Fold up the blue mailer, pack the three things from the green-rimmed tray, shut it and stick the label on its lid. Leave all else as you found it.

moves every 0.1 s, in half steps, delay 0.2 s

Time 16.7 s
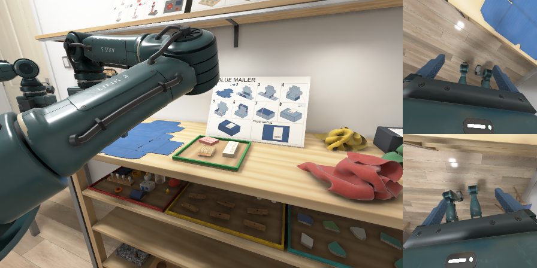C520 R436546370500600500599500488110e499502331 L359556415500600500599500489110e301512367

hold
R500496500 L500496500
R500484500e500484500 L500484500e500484500
R500466500e500466500 L500466500e500466500
R500452500e500454500 L500452500e500454500
R500444500e498452499 L500444500e503452499
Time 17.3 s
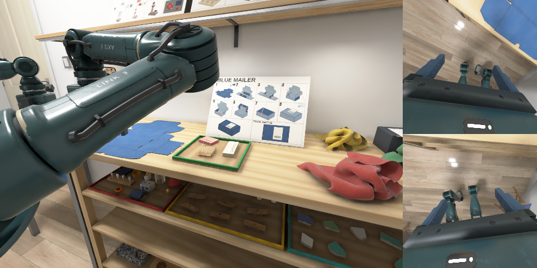C520 R436544370500600500599500488110e499501331 L359554415500600500599500489110e301511367

R500454500e498458499 L500454500e502456501
R500460500e500460500 L500460500e500460500
R500462500e500460500 L500462500e500460500
R500458500e500460500 L500458500e500460500
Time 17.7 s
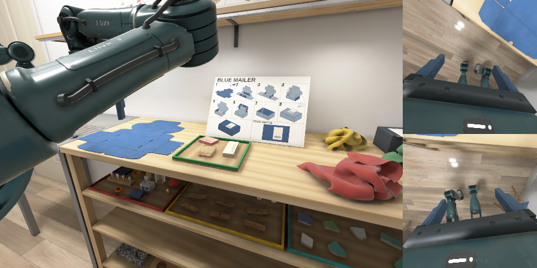C520 R436533370500600500599500488110e499491331 L359543415500600500599500489110e302501367

R500462500e500462500 L501462498e500462500
R500464500e500462500 L500464500e500462500
R500468500e502464501 L500468500e499464502
R500480500e502470501 L500480500e497472501
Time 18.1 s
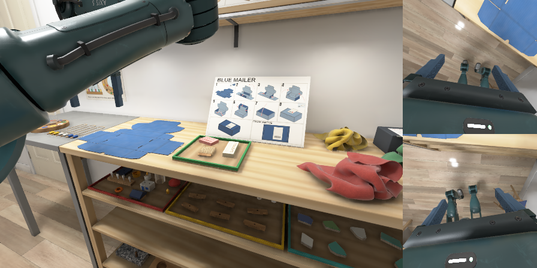C520 R436525370500600500599500488110e499483331 L359535414500600500599500489110e302493367

hold
hold
hold
hold
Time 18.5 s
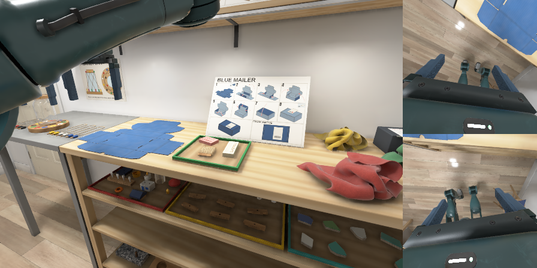C520 R436522370500600500599500488110e499477331 L359532414500600500599500489110e301487368

hold
B503501498
B512504491
B525508481
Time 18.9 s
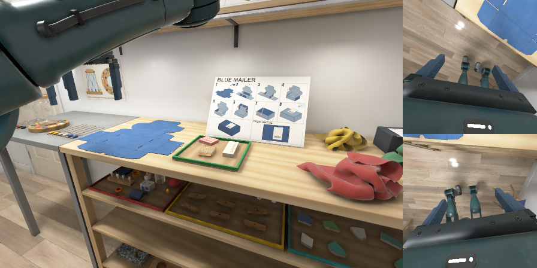C520 R436522370500600500599500488110e499477331 L359531414500600500599500489110e301487367

B538512471
B549515463
B556517457
B561517454
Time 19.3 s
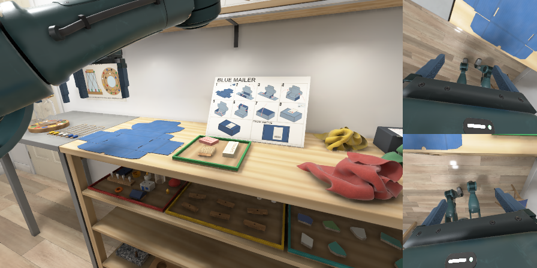C520 R440522379500600500598500482110e499477335 L365531428500600500599500483110e304487381

B562518453
B559517455
B554516459
B545513465
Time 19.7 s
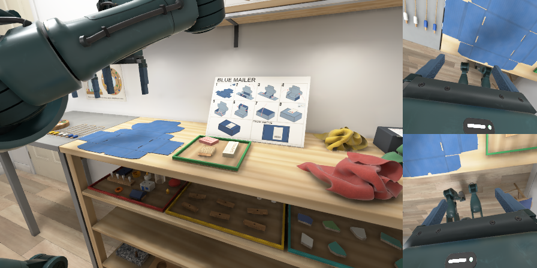C520 R449522397500600500595500469110e502477345 L382531456500600500595500470110e314487416

B535511473
B522507483
B509503493
hold
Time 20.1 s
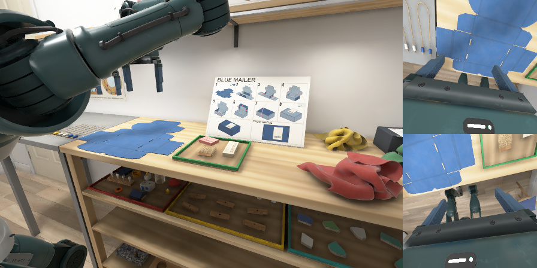C520 R457522410500600500592500460110e505477353 L396532475500600500592500461110e327487446

hold
R498500499 B501500500
R495504502498500504500
R485508499497502507500
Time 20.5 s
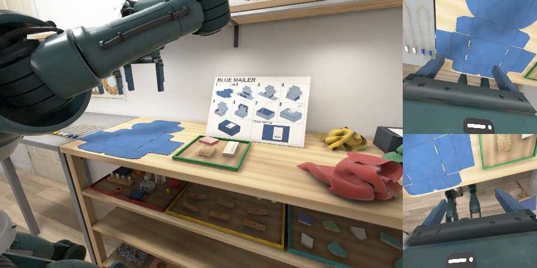C520 R457522409500600500591500460110e505477353 L396531474500600500592500461110e327487446

R471510495494504513500
R457512493491508520500
R445516494488510525500e498508514
R435516491484512530500e494506517
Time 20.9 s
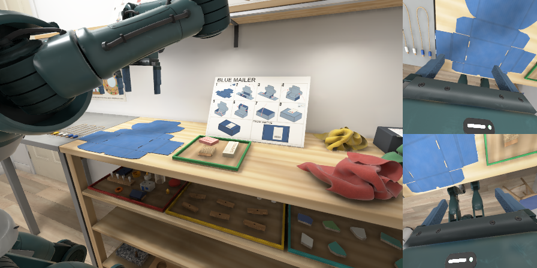C520 R453523409493600497590505458110e505478355 L397531474500600500592500461110e327487447

R424514488479516534500e494512522
R415510488475520539500e495520524
R407506487469524543500e493524528
R400498488463528545500e493526528
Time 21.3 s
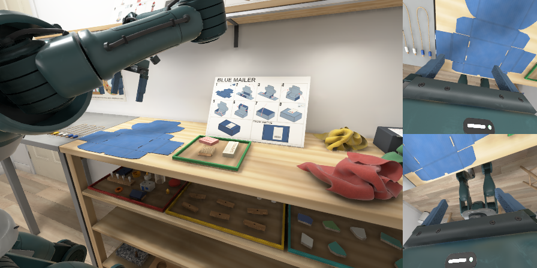C520 R438526407470594486583519447110e504480359 L397531475500600500592500461110e327487447

R396486490458534546500e493530530
R393476496450538549500e492534531
R394468505441542549500e492538531
R399460516433546548500e489542532
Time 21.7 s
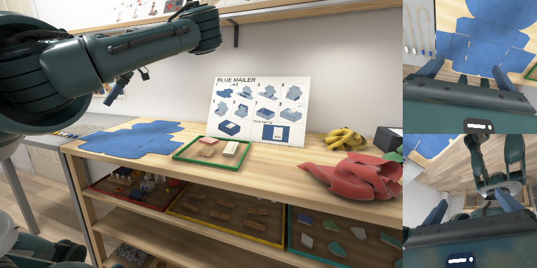C520 R417525405437573473561525425110e503485365 L397531475500600500592500461110e327487447

R405454532425550546500e487544532
R414452550417552545500e481546535
R424456570408554540500e483550532
R435466591400556537500e482546529
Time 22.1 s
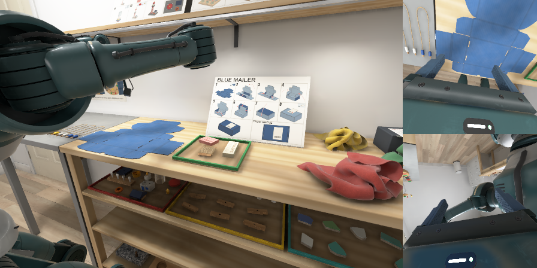C520 R396517410409532474527496404110e500493372 L397531475500600500592500461110e327487447

R448480608396560532500e477542529
R462502621394562527500e479536525 Le500498500
R475522621397560520500e480528524
R489542612403558513500e479518521
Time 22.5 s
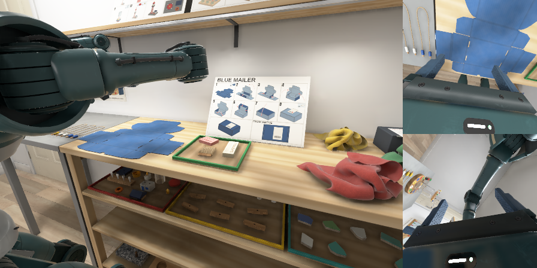C520 R383511430400497505498434425110e495502379 L397531475500600500592500461110e328488447

R500552602408556507500
R510564587413554501500
R518572569419554497500
R525578550423552494500
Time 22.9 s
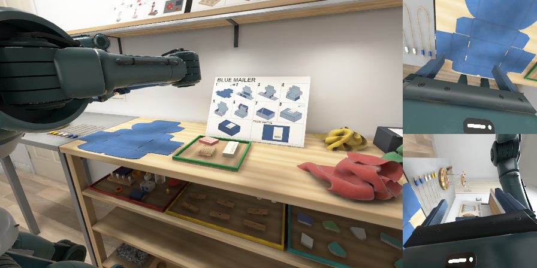C520 R382521455413509548488401497110e490505385 L397531475500600500592500461110e327487447

R531580533426552493500e482496514 Le501500498
R535580515429548491500e482496514 Le503500499
R537580496433546488500
R538574480436544485500
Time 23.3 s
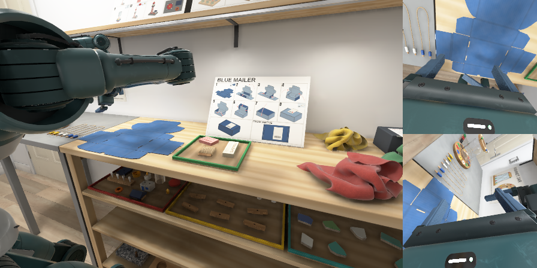C520 R387536462432539562493412547110e487504387 L397531475500600500592500461110e327487447

R540572468439544484500
R540564457442542481500e481492513
R539556450447538481500
R537546445451532481500
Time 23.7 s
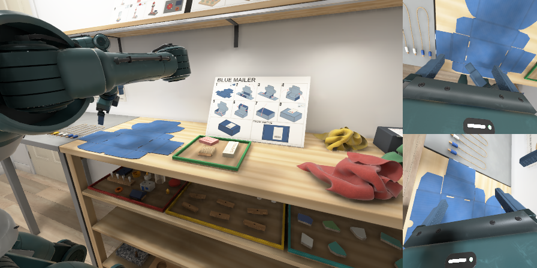C520 R396553456459575552510447584110e482502390 L397531475500600500592500461110e327487447

R538536443457530479500
R536528442459528478500e485492508
R531520444466524479500e488498507
R529514449469520481500e488500507
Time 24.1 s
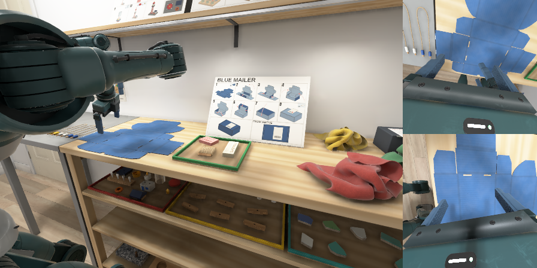C520 R403561445478592533523472593110e480500391 L397531475500600500592500461110e327487447

R527508453473518483500
R523504460477514483500
R518502467483510485500
R515500474485508489500
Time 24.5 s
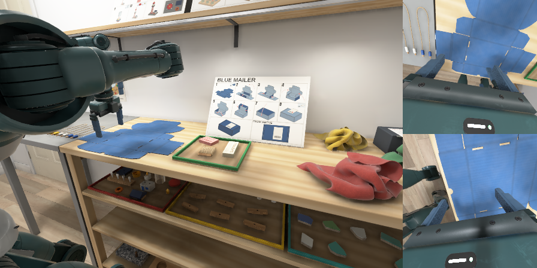C520 R409563435494599514535489593110e478499393 L397531475500600500592500461110e327487447

R511500481490506493500
R507500490495504496500
R502500496
R500500500498500499500
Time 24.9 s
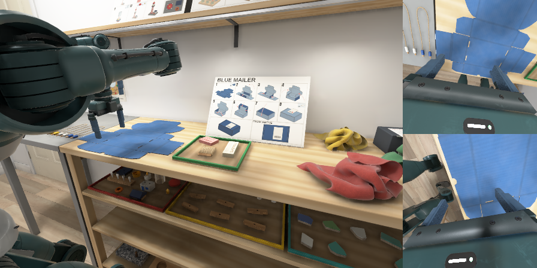C520 R412564429502600505539494592110e477498393 L397531475500600500592500461110e327487447

hold
hold
R498508499 L518532500505534489490
R498514499500500500496 L533562500509568476480
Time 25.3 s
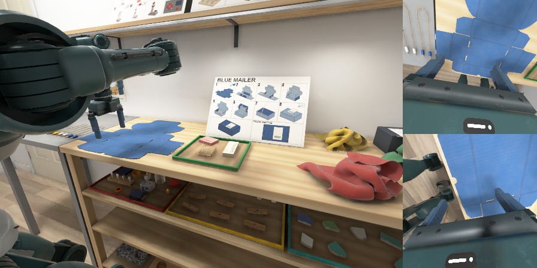C520 R412564429502600505539495592110e476498394 L397531475500600500592500461110e327487447

R498518499 L540576499511582472500
R500520500500500500496 L541574497512584470480
R500520500 L542574496512584470500
R500518500 L542574496512584470488
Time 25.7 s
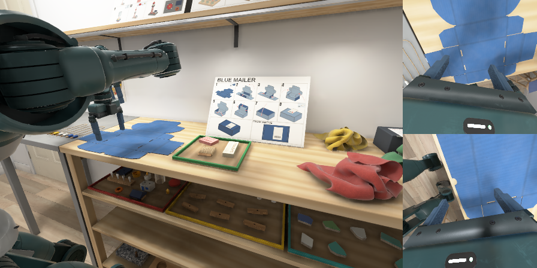C520 R411566429502600505539495592104e476499394 L403544474517599502563491423087e324495448

R500518500 L540572495512584470500e494554499
R500518500500500500496 L538572494512584470489
R500518500 L537572491512582470500
R500518500 L536568490511578472500
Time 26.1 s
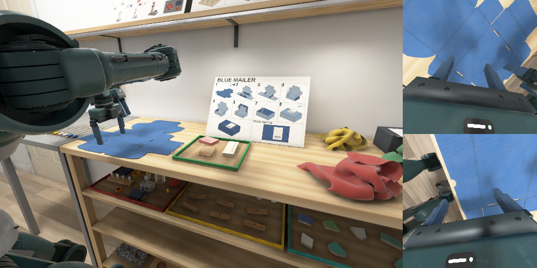C520 R411571429502600505539495592100e476501394 L412559473537593493505491401066e322507448

R500512500 L522542495509550482500
L508514497
L500500500
L498500499500500500500
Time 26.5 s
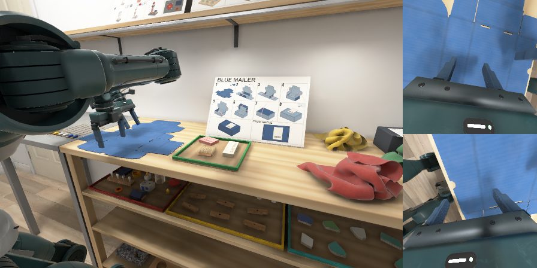C520 R411574429502600504539495592100e476503394 L418570472546587480461500408060e326519448

hold
hold
R499522502 L500530504
R501544503 L499556506
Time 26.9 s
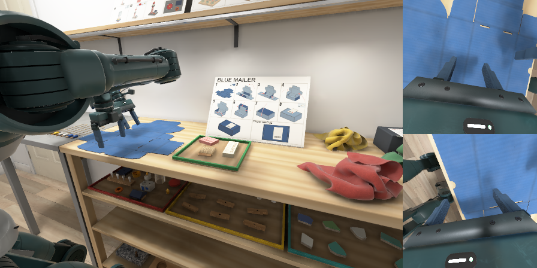C520 R411573429502600505539495592100e476504394 L418570472546587480460500408060e326519448

R501548503 L499558502
R501534503 L499540497
R500524500502500501500 L498530495e497508496
R502520501 L496528494e496504498
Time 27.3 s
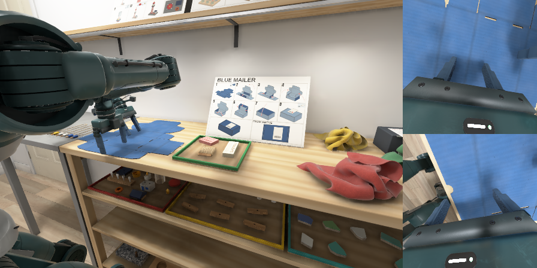C520 R411581430502600504539495592100e475507395 L418580473546587480461500408060e327524447

R502514501 L496526494
hold
hold
R506506510 L495528496
